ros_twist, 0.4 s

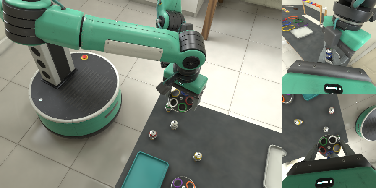R 774 -217 910, 1 4 -100, -100 6 -1, 80. L 772 -189 943, 64 -65 -40, -72 -70 0, 20. Camera 912 -669 1548, -32 51 -80, 85 52 0

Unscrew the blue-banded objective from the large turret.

right_twist: {linear: {x: 0.005, y: 0.001, z: 0.000}, angular: {x: 0.01, y: 0.00, z: 0.19}}
right_gripper: {position: 0.070}
left_twist: {linear: {x: 0.000, y: 0.000, z: 0.000}, angular: {x: 0.00, y: 0.00, z: -0.02}}
left_gripper: {position: 0.035}
